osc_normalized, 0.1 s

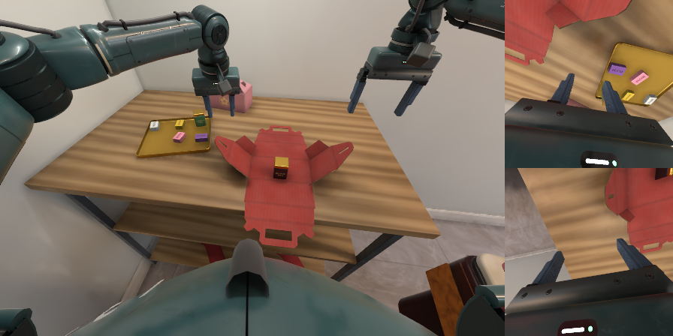R 509 -303 962, 0 -1 -100, 15 99 -1, 98. L 603 81 905, 21 3 -98, -11 99 1, 53. Base. Head -1 46. Camera 110 -2 1178, 69 -1 -72, -2 -100 0

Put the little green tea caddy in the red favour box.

[0.000, 0.000, 0.000, 0.000, 0.000, 0.000, -0.79, 0.101, 0.104, 0.000, 0.004, -0.040, 0.043, 0.04, 0.000, 0.000, 0.000, 0.000, 0.000]
